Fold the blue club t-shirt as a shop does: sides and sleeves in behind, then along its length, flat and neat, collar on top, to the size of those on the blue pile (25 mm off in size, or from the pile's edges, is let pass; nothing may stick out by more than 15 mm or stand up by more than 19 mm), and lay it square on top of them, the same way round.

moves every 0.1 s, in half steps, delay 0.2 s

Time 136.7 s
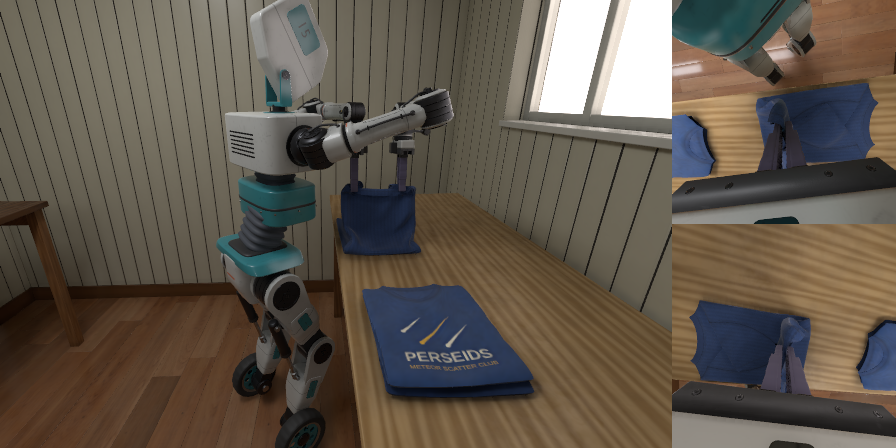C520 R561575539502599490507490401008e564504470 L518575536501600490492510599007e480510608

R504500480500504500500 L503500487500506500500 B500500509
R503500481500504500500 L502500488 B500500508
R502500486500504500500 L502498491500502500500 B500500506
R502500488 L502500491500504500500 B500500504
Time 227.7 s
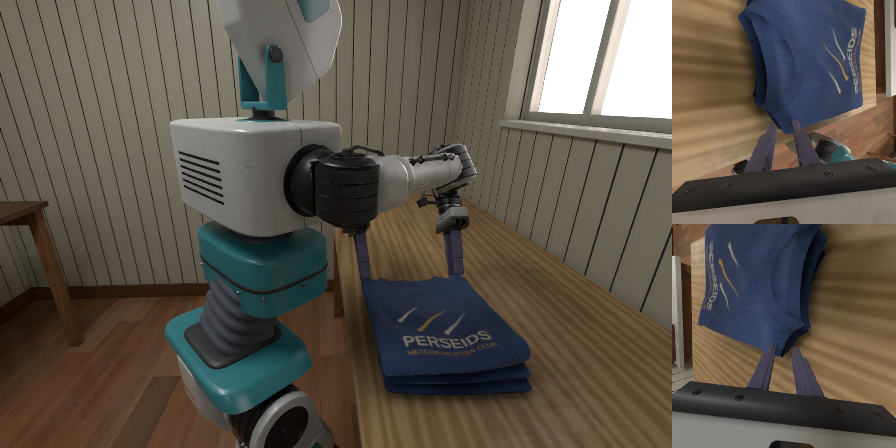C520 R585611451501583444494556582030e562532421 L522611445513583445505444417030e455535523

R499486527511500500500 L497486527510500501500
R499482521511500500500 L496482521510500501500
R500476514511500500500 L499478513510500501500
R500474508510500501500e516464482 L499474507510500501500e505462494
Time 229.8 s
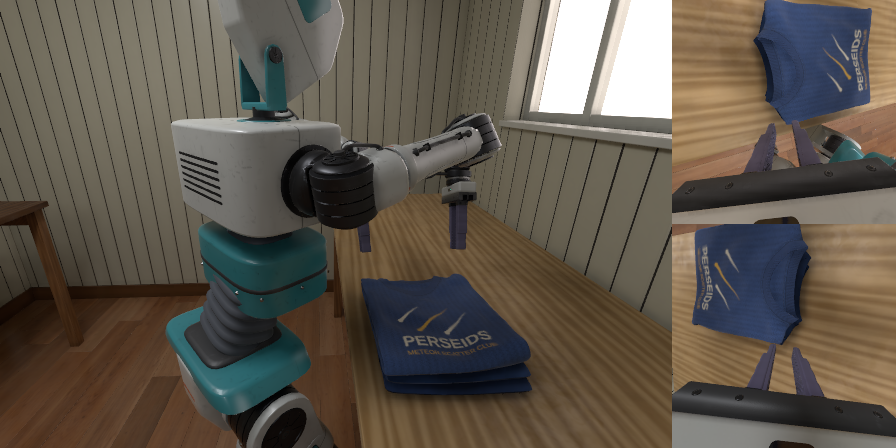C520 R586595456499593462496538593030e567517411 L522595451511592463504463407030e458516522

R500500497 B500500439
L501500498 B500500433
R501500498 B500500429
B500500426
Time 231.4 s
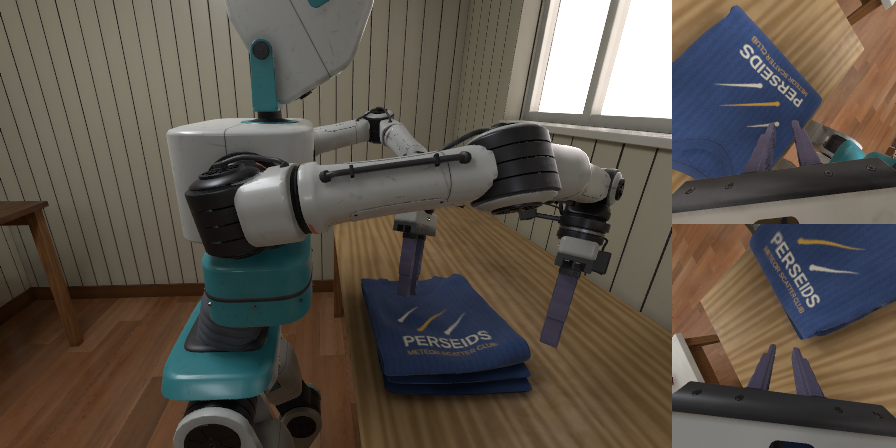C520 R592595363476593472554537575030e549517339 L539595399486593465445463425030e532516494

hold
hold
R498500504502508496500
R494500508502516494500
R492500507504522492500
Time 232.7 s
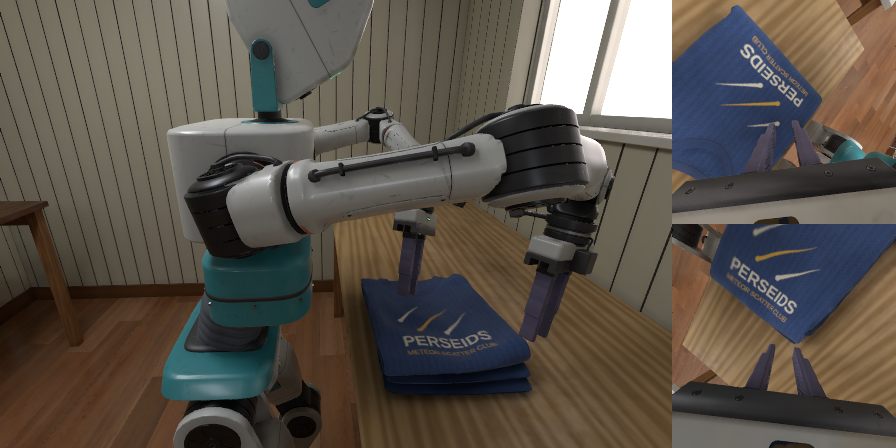C520 R588596368483598487584521549033e547512326 L539595399486592465445463425030e532516495

R487508511507534486503
R487510511507532488500e487482477
R487510511507530488500e489484481
R489510511505526490500
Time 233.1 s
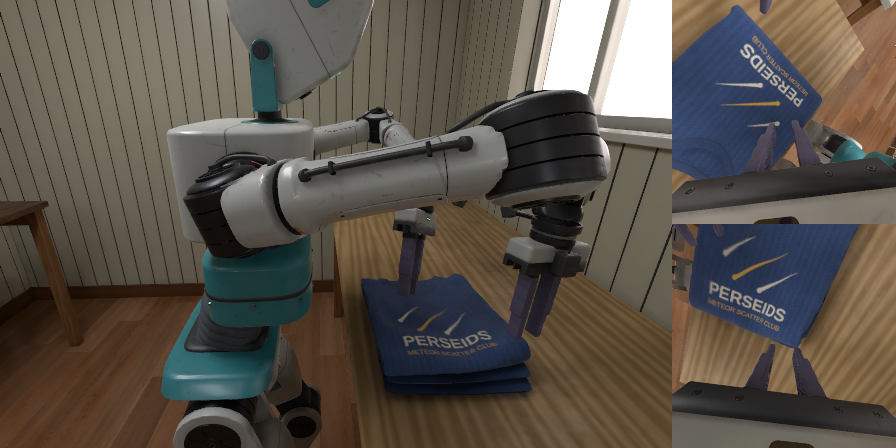C520 R585597371492600495596509527033e544509319 L539595399486592465445463425030e532516495

R490512507504520492500
R492518507502512496500
R494526506500504498500
R496532504
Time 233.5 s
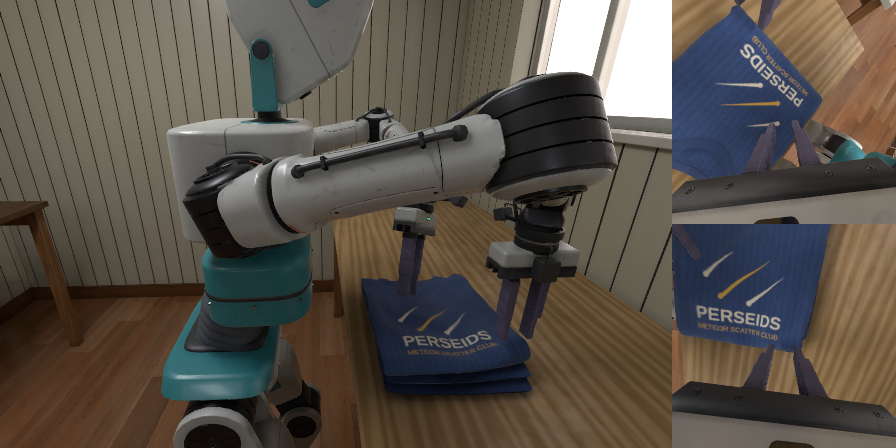C520 R583599373498600499600502509036e542507316 L539595399486592465445463425030e532516495

R498532502
R500530500
R500526500
R500524500
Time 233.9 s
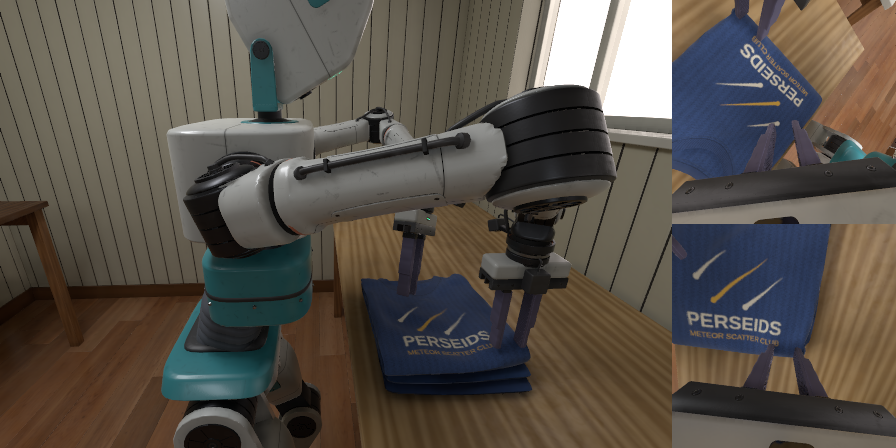C520 R582606374500600500600500506036e543510316 L539595399486593465445463425030e532516495

R500520500500500500497
R500516500500500500496
R500514500500500500509
R500510500
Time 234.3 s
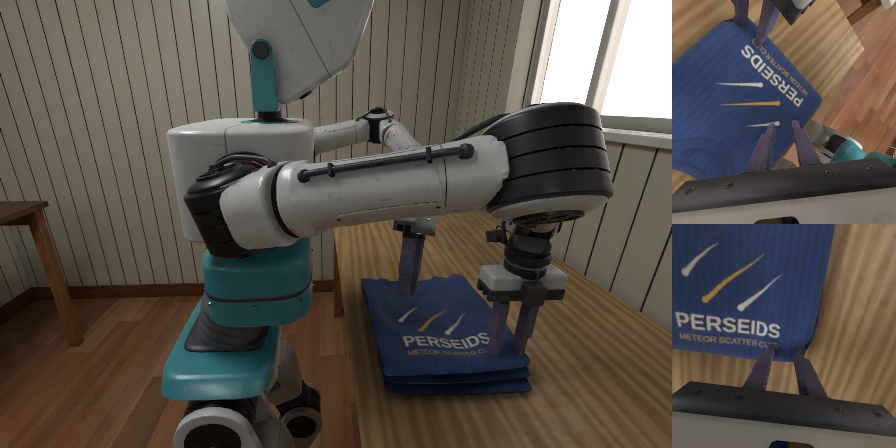C520 R582611374500600500600500506036e544512317 L539595399486593465445463425030e532516494

R500508498
hold
hold
hold
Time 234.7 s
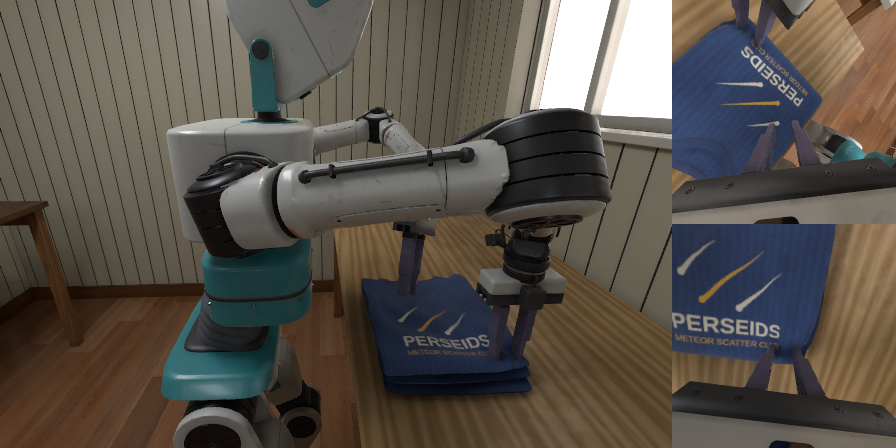C520 R582613374500600500600500506035e545513317 L539595399486593465445463425030e532516494

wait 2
R500504500
R500498500
R500490500
R500480500
R500472500
R500466500
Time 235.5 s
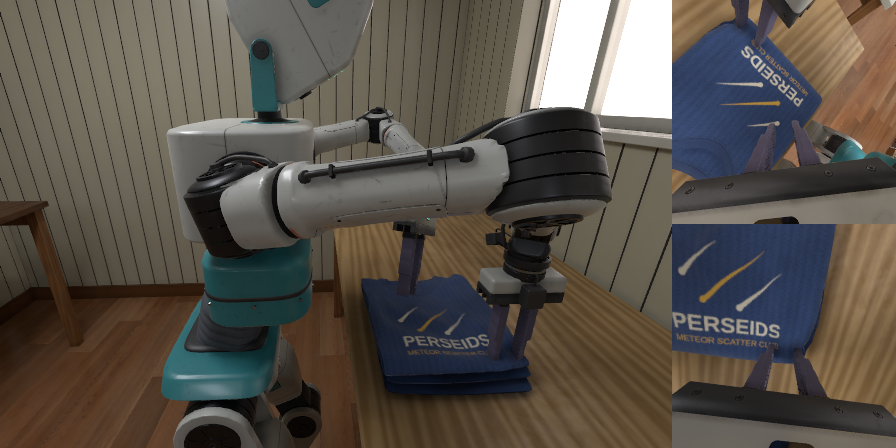C520 R582612374500600500600500506035e544513317 L539595399486593465445463425030e532516494

R500464500
R500470500
R500478500
R500486500
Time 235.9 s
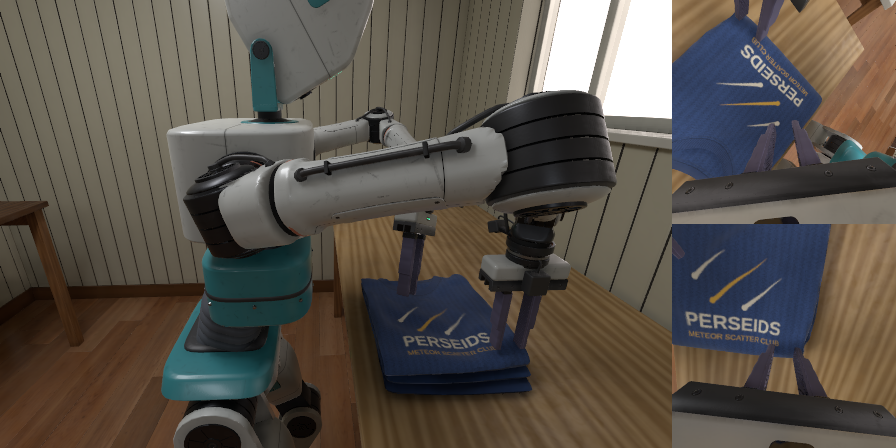C520 R582605374500600500600500506035e543510316 L539595399486593465445463425030e532516495

hold
hold
hold
hold
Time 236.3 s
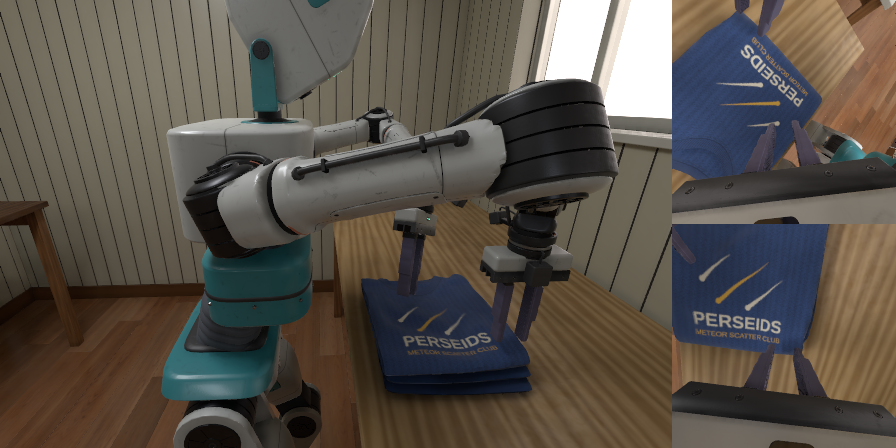C520 R582602374500600500600500506035e543508315 L539595399486593465445463425030e532516495

hold
hold
R500502502
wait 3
R500500500500492500500e498492502 L497500492502496500500
R500498500500484500500 L495500484504494500500
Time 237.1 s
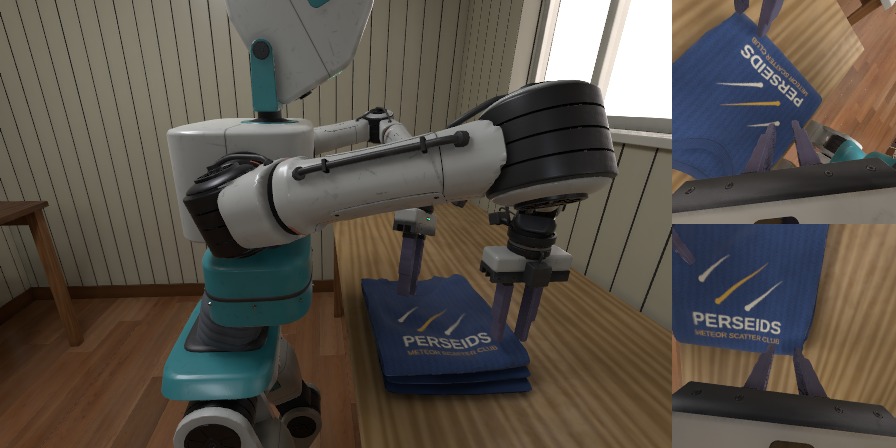C520 R582602374500600500600500506035e543508316 L539595399486593465445463425030e532516495

R500498500500480500500 L493500478504492498500
R502500500500478500500 L494500476506490498500
R502500502500476500500 L492500475506490500500
R500500502500474500500 L492500473506490500500
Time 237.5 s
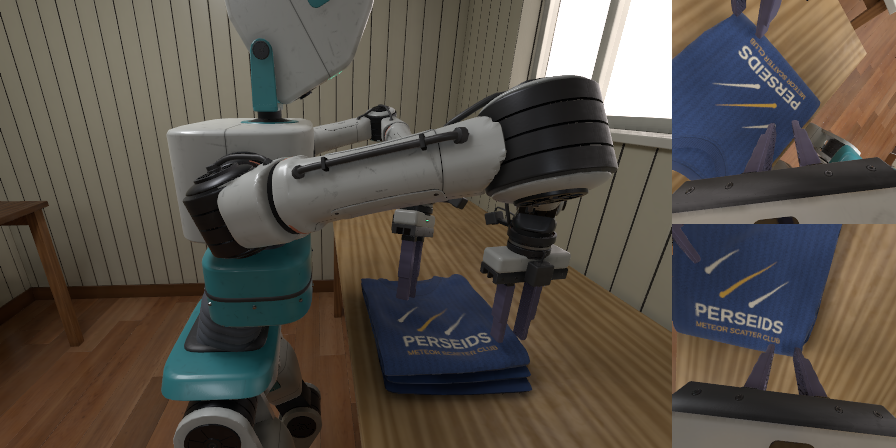C520 R582602374500600500599500516035e543508316 L538595396488593466448465422030e533514491

R500498504500472500500 L492502473506488500500
R500498502500470500500 L492502471508488499500
R500500502500470500500 L492502471508488499500
R500500502500468500500 L492502473508486501503
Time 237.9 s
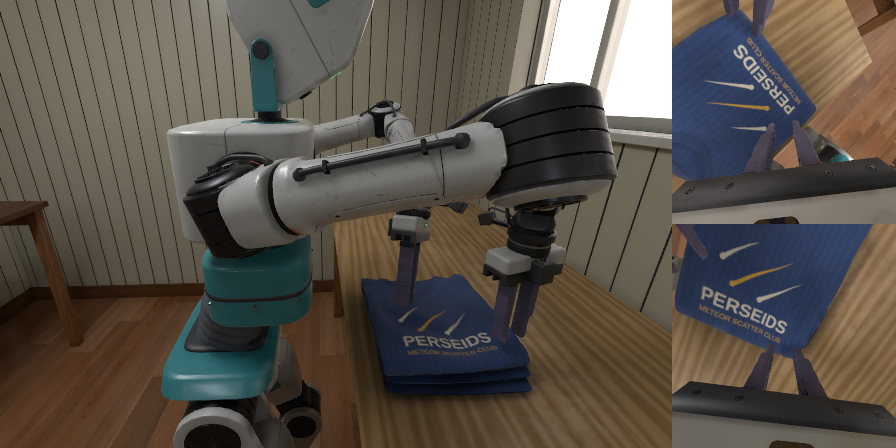C520 R582601375500600500593500538035e543509316 L536595390491595471456470415030e536511483

R500498502500466500500 L492502473508486501500
R502498502500466500500 L492502473508486499500
R500500502500466500500 L492502475508486499500
R500500502500466500500 L494504476508486499500
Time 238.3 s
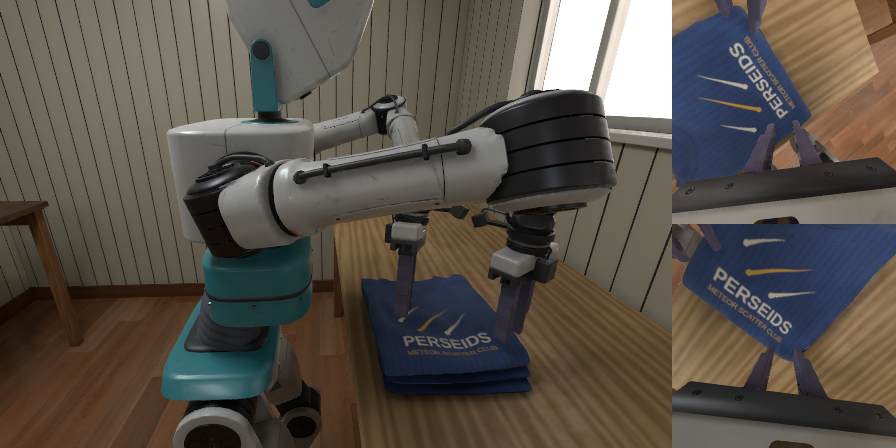C520 R582601375500600500582500557035e543510316 L535595384493597476464475410032e537508472

R500500502500464500500 L491504477508486501500
R500500500500464500500 L493504480508484501500
R500500500500464500500e500500500 L495504482508484499500
R500500502500464500500 L495506484508486499500
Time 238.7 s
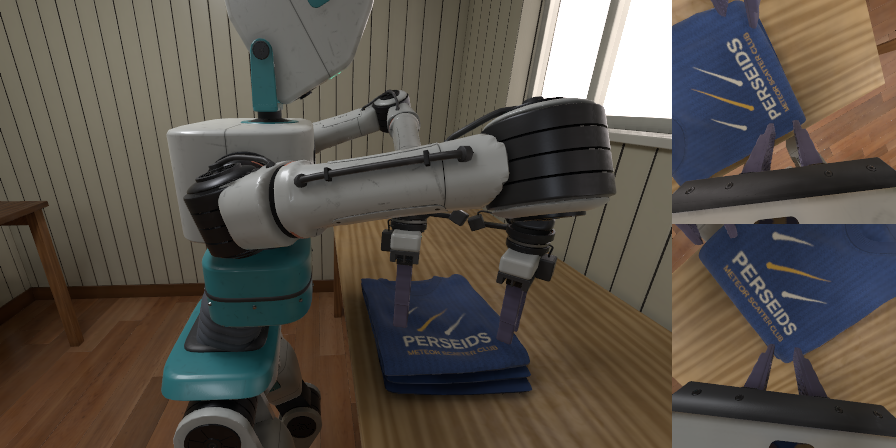C520 R582601375500600500561500579035e543511315 L533596378496598482476482405033e537505462

R502500502500466500500 L495506486508486499500
R502500500500466502500 L497506486508486499500
R500500500500466500500 L497506488508486501500
R500500502500468500500 L497506490508486501500
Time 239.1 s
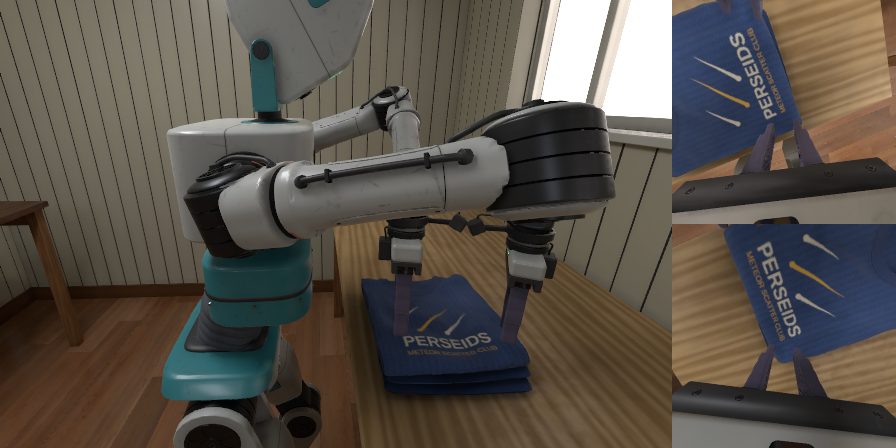C520 R582601376500600500538500593035e544512315 L532598375499599488487488402033e536504454

R500500502500470500500 L496508494508486499500
R500500500500470500500 L498508496508488499500
R500500500500472500500 L500506496506488500500
R500500500500474500500 L500508496506490500500
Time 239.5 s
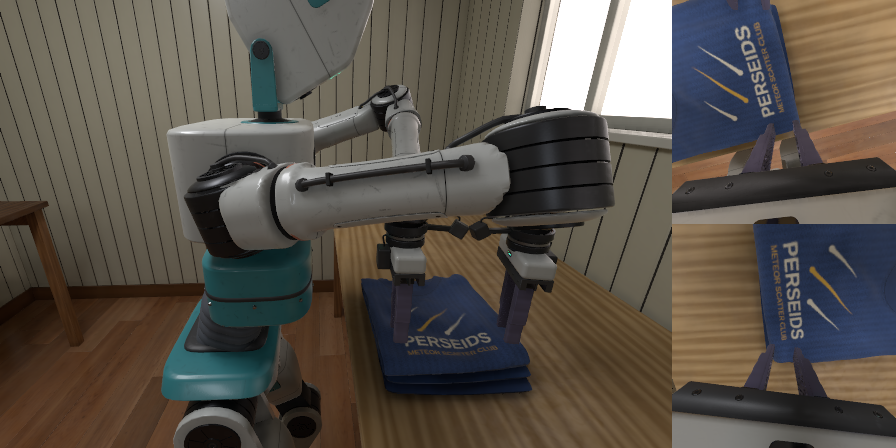C520 R582601376500600500517500599035e544513315 L531599373500600494496494400033e535503447

R500502500500480500500 L500508498506492500500
R500506500500486500500 L498510500504494500500
R500512500e502500504 L500514500502496500500
R500518500500498500500 L500518500e504516496
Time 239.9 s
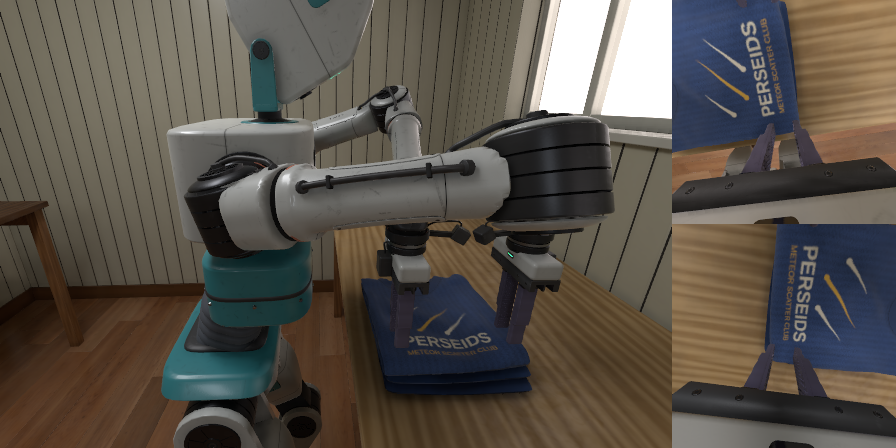C520 R582601376500600500497500600035e544514315 L531601372500600499504499400033e534504442

R500520500 L500522500e508524501
R500524500 L500524500e508526501
R500526500 L500524500e506520498
R500526500 L500526500e504518496
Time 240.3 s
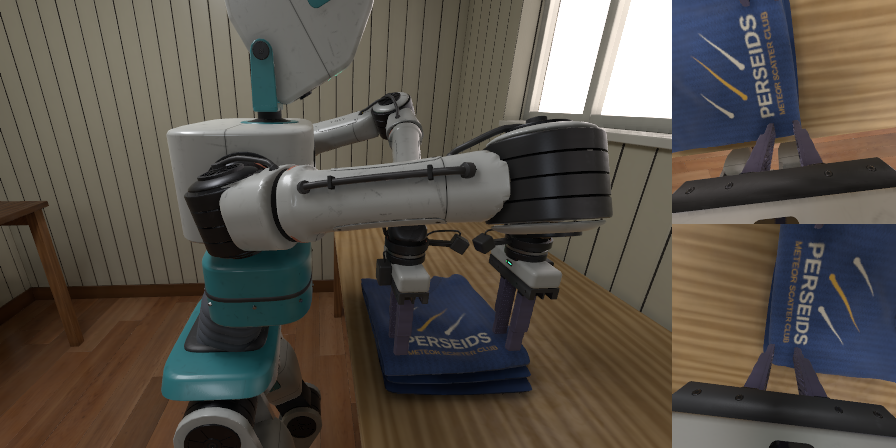C520 R582605376500600500494500600035e544515315 L531605372500600500505500400033e534507441

R500526500 L500528500e502516494
R500526500500500500497 L500528500e506526500
R500520500500500500496 L500520500e508528504
R500516500500500500509 L500512500e506522504
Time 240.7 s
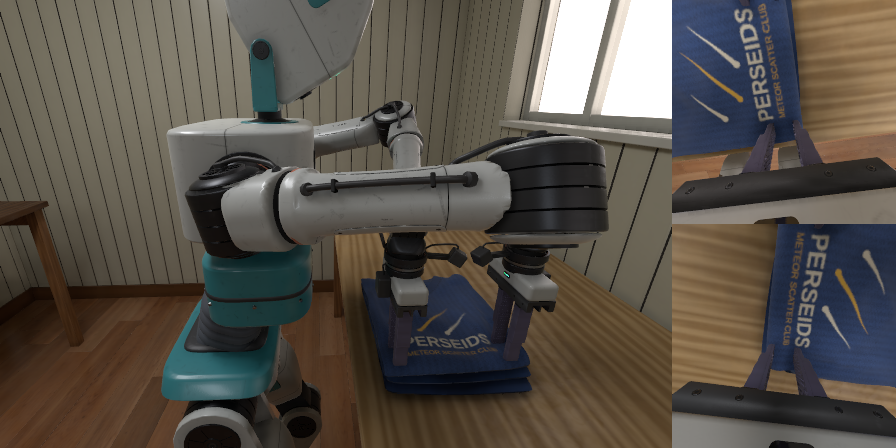C520 R582611376500600500494500600035e545518316 L531611372500600500505500400033e536512440

L500506500e502510500
Le502506502
L502502500
hold
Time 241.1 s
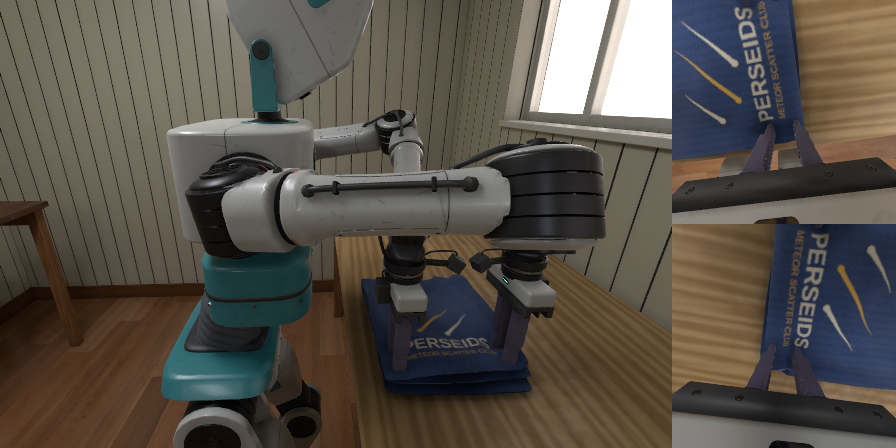C520 R582613376500600500494500600031e545519317 L531613372500600500505500400033e537516441

hold
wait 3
R500494500 L500492500
R500482500 L500480500
R500470500 L500470500
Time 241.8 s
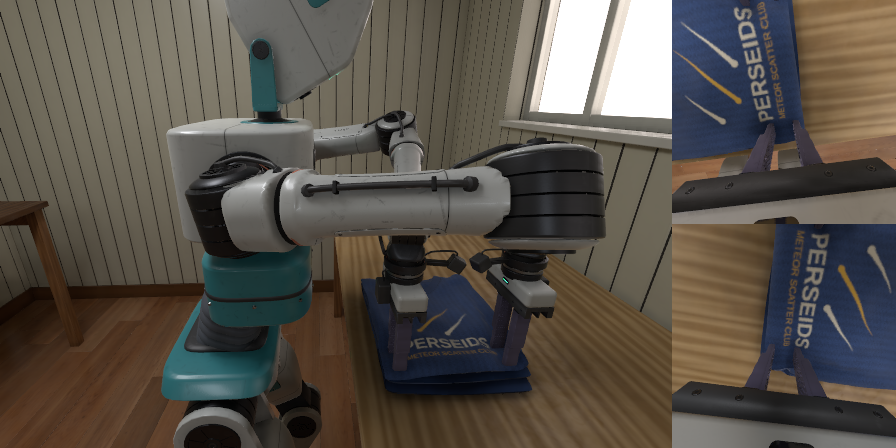C520 R582613376500600500494500600034e545519317 L531613372500600500505500400033e537517441

R500462502 L500464500
R502464504 L498466504
R505472510 L495472512
R512482527 L492480526
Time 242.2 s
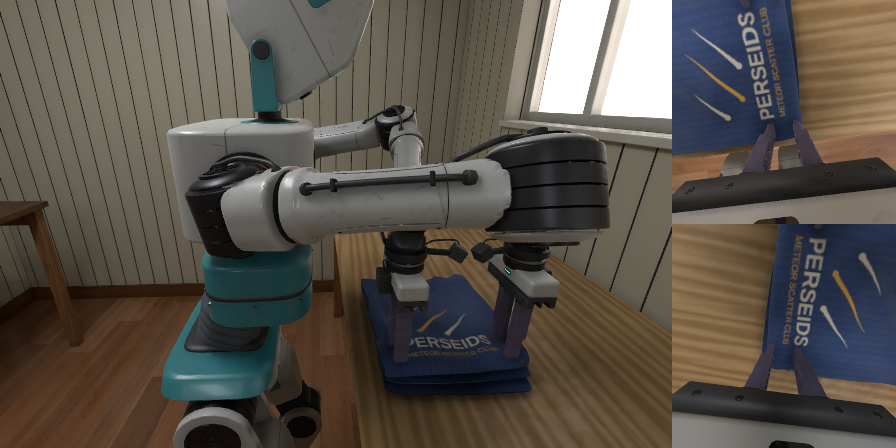C520 R582608376500600500494500600034e545516316 L531607372500600500505500400033e536513443

R519488541 L488488539
R521498547 L485498547
R519506545 L485506545
R514512531 L490512531
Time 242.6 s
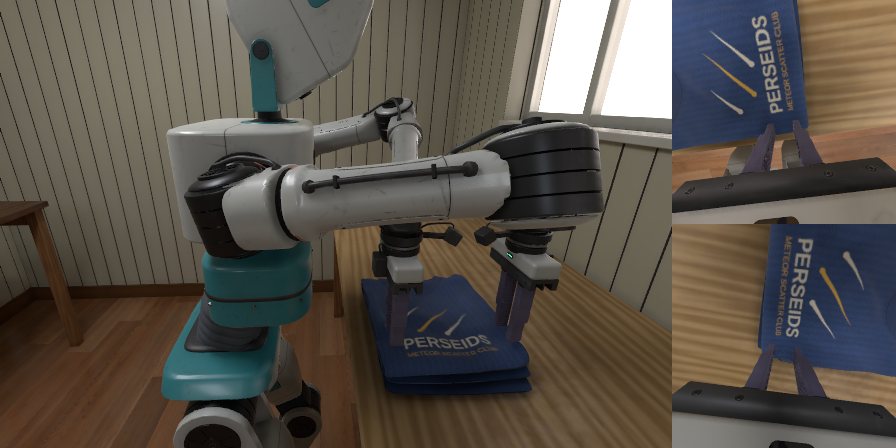C520 R585603381500600500494500600034e546515321 L529603378500600500505500400033e537509448

R509516515 L495518516
R504524504 L498526504
R500532502 L500530502
R500532500 L500532500
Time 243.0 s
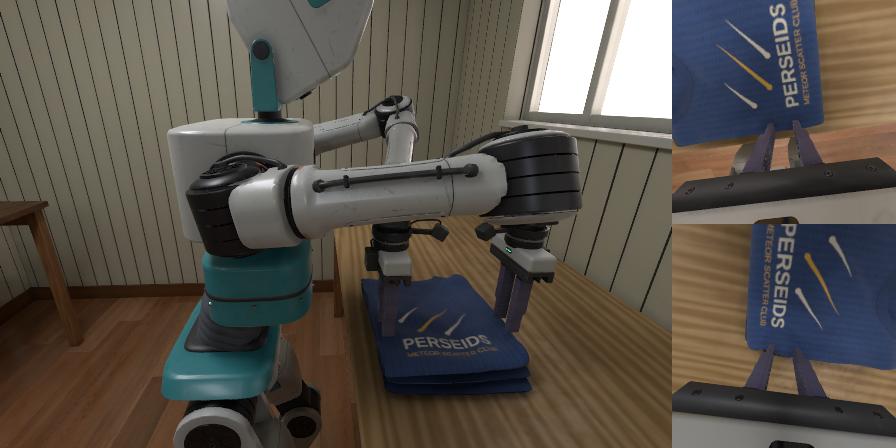C520 R588605388499600499494501600034e548518328 L527605385500600500505500400033e537509454

R500530500 L500528500
R500522498e502506504 L500522500
R500514498e500500502 L500514500
R500506500
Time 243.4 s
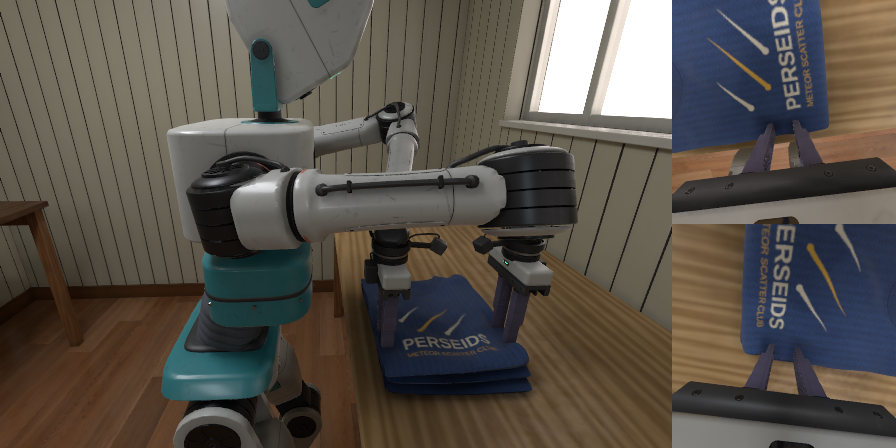C520 R588612389500600500494500600034e549522329 L527612385500600500505500400033e538513452

hold
hold
R500494500 L502492500
R500482500 L500482500
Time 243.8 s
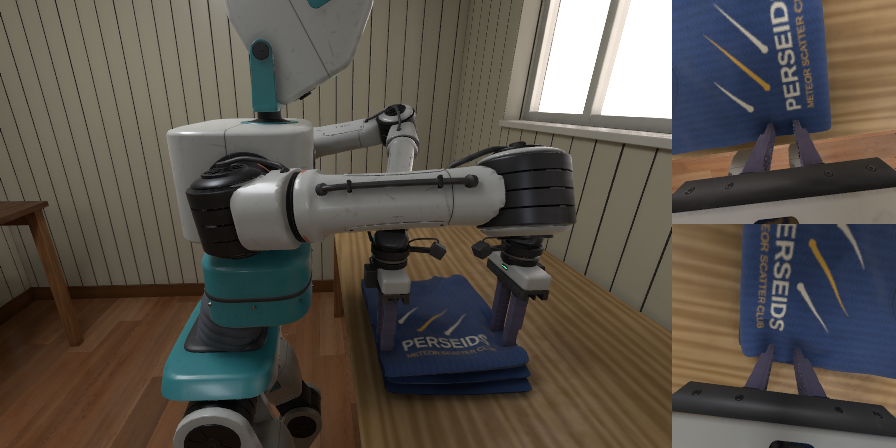C520 R588613389500600500494500600034e549521330 L527613385500600500505500400033e538514452

R500470498 L500472500
R500462500 L500464502
R499466510 L499464508
R499472522 L499470520
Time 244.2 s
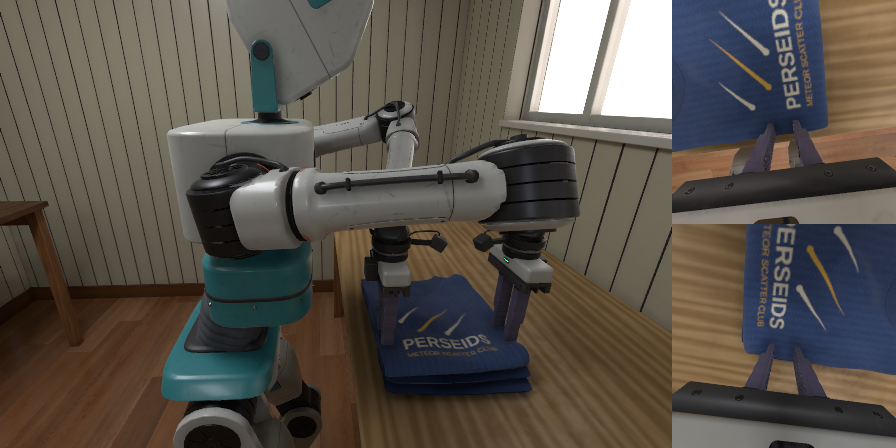C520 R588609388500600500494500600034e549520329 L527609385500600500505500400033e538512453

R497480546 L497482546
R498488570 L496490568
R495498584 L497498582
R495506582 L497504582e490486571
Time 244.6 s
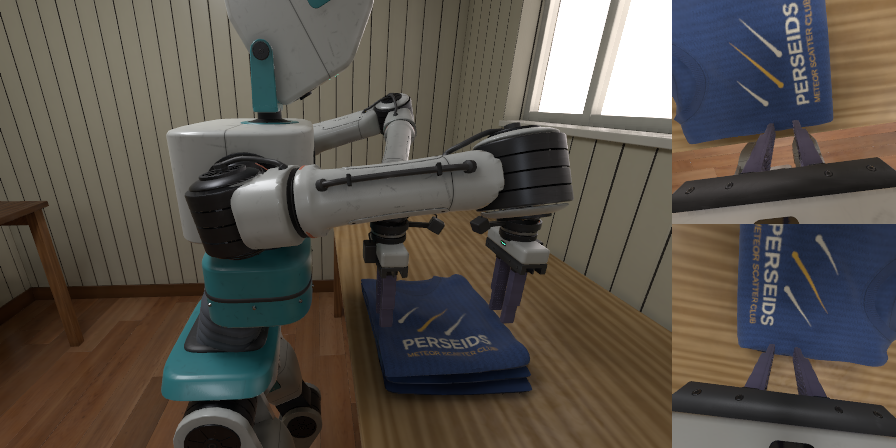C520 R588603396500600500494500600034e549517333 L526603392500600500505500400033e537507459

R496512556 L497512554
R498518526 L496518526
R502526506 L498526508
R500532502 L500530502
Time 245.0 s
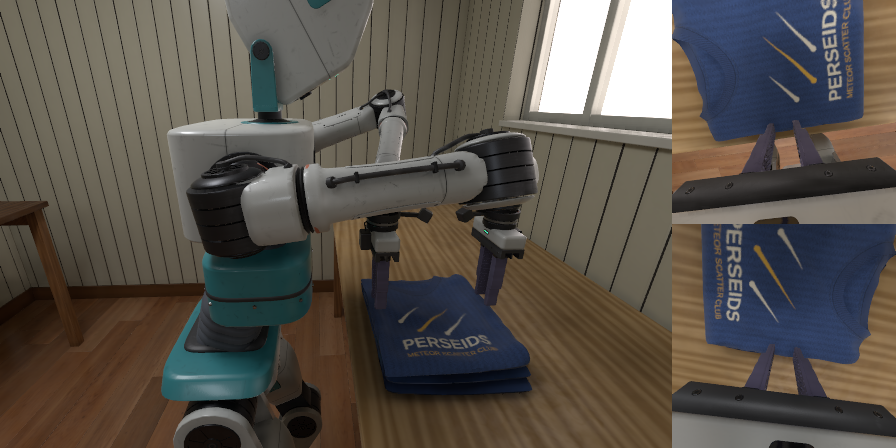C520 R587605410499600499494501600034e550520347 L526604406500600499505499400033e536505473

R500532500 L502530500
R500528500 L502530500
R500520500 L500522500
R500514498 L500514500
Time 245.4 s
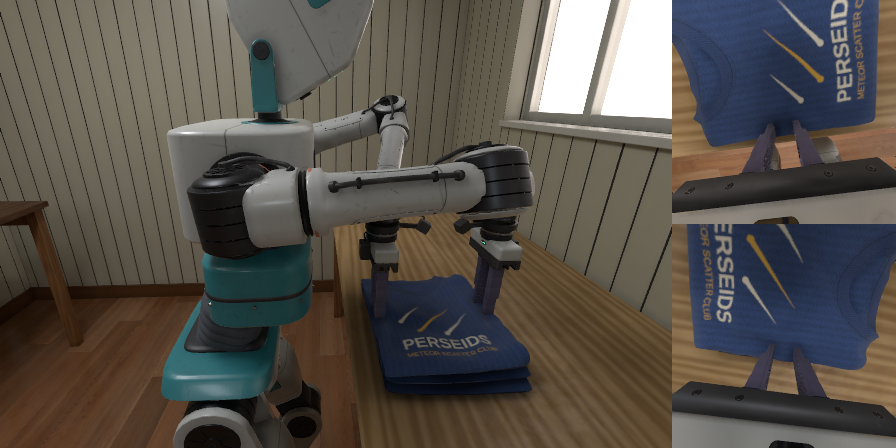C520 R587611411500600499494501600034e550523349 L526611407500600500505500400033e537508473

R500508498
hold
R500504500
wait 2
R500494498 L500492500
R500484498 L500482500
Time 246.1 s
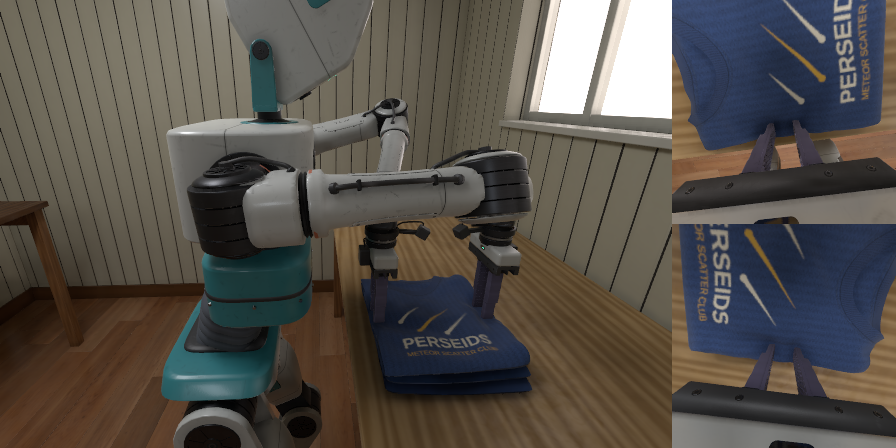C520 R587613411500600500494500600034e550525349 L526613407500600500505500400033e538510472

R500472500e498480498 L500470500
R500462500500500500497e498472500 L502462502
R500464494 L505462512
R501474488500500500493 L509466523
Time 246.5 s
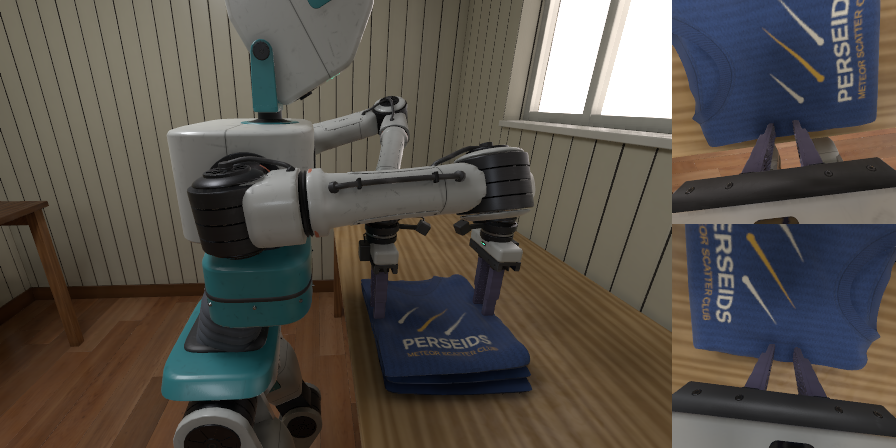C520 R587610411500600500494500600034e550523349 L526610407500600500506500400033e537508473

R501478482 L516476533
R502482476500500500495 L523486542
R502488470 L533492552
R502492466500500502494 L544494559
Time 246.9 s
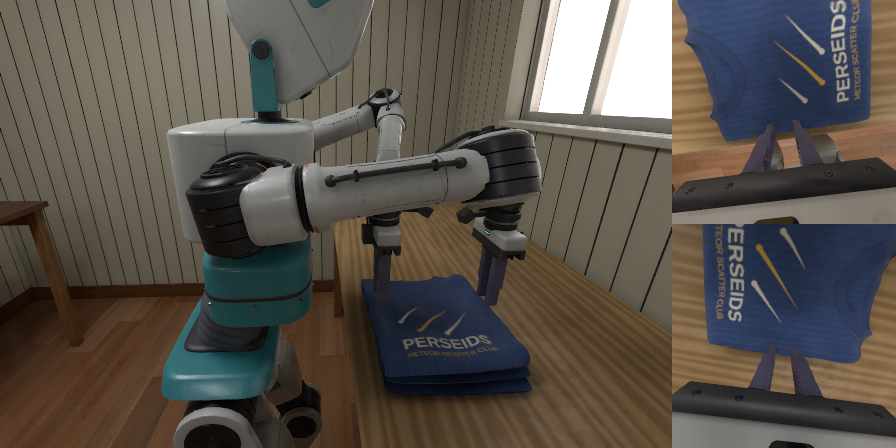C520 R587604409500600500494500600027e549518346 L527603410500600500505500400033e534504480

R503494460 L554494562
R503496454500500500494 L560496560
R505498450 L567498550
R505498448 L572498539e491504519
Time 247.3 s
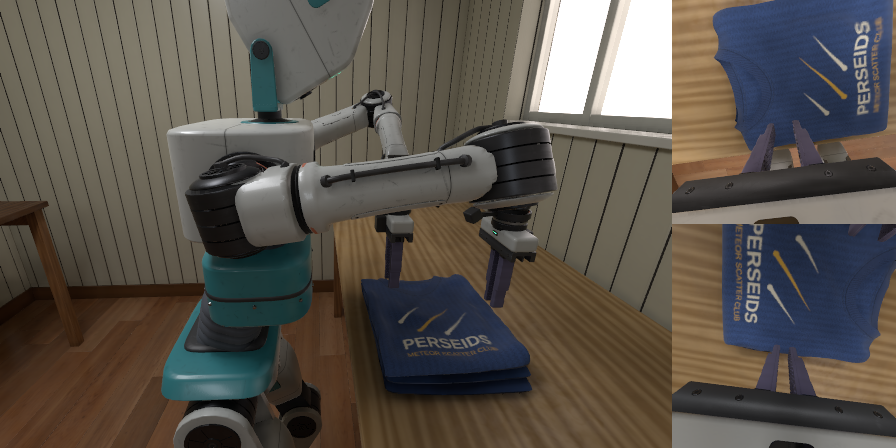C520 R587601401500600500494500600016e549517339 L537601424500600500505500400033e530505493

R505498448 L576500529
R505500450500500502497 L581500519
R505502450 L585502515
R505502448498500500495 L585502513
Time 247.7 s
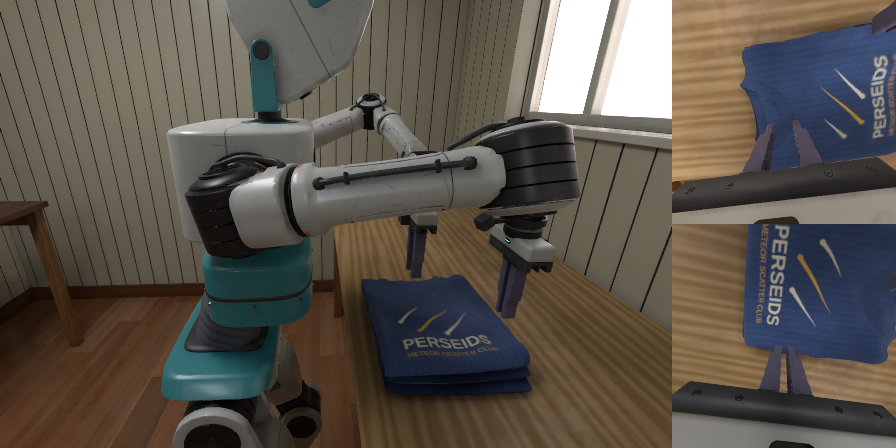C520 R588601390500600500494500600010e548516329 L553600433500600500505500400033e527507499

R505502450 L581504513
R505504458 L573504511
R504506468 L564504508
R502508476e495498486 L554506503
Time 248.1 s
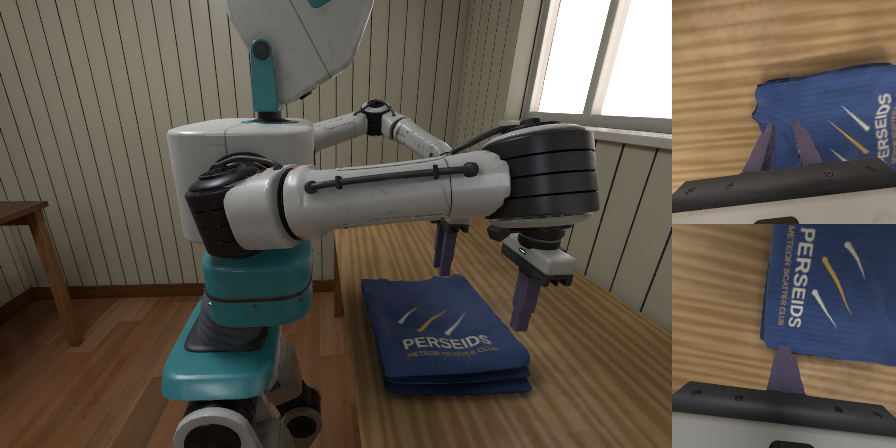C520 R589601380500600500494500600000e546516320 L569601436499600500505500400033e531511495

R501514482e497502490 L540516503
R501522488e500508496 L528526502
R500528494e502512500 L514530501
R500528500e502514500 L506530500
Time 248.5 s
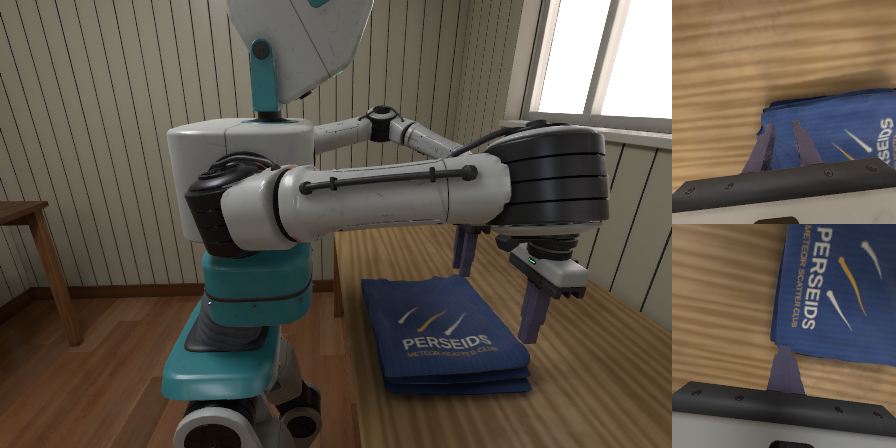C520 R590603373500600500494500600000e545516316 L582602437499600500505500400033e534515490

R500530502e504514504 L502530500
R500530500 L500530500
R500528500 L500526500
R500524500 L500520500
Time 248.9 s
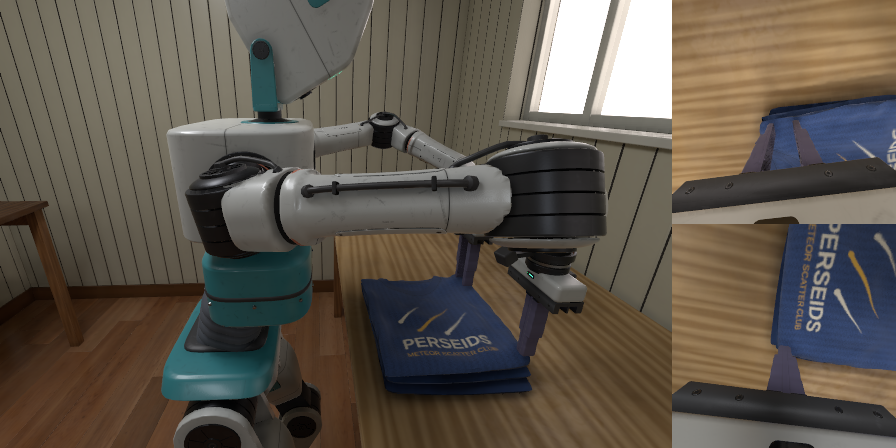C520 R590609372500600500494500600000e545519317 L585609437500600500505500400033e535519489

R500516500 L500510500
R500508498 L500504500
hold
L500504500
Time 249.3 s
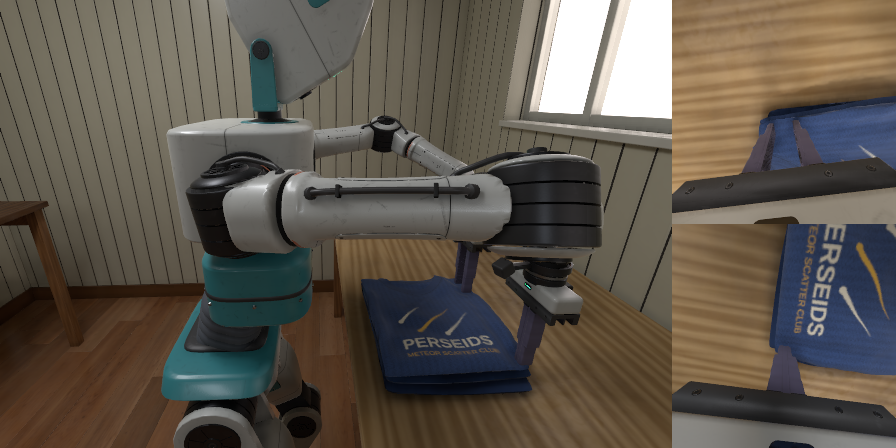C520 R590614372500600500494500600000e546521317 L585613437500600500505500400033e536521488

hold
hold
R500496498 L500492500
R500484498 L500482500
R500470500 L500470500
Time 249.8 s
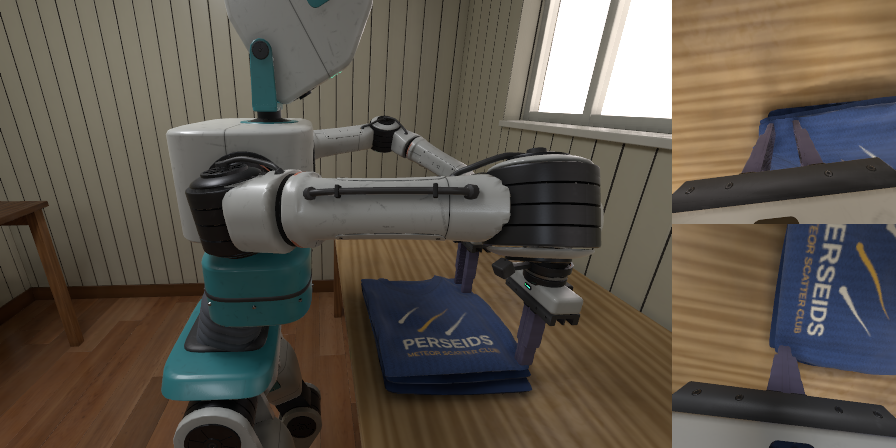C520 R590614372500600500494500600000e546521317 L585613437500600500505500400033e536521488

R498460500500500500513 L498462502500500500508
R496458498 L496460504
R494460494500500500525 L494460508500500500515
R493462490502500500500 L489462513498500500500
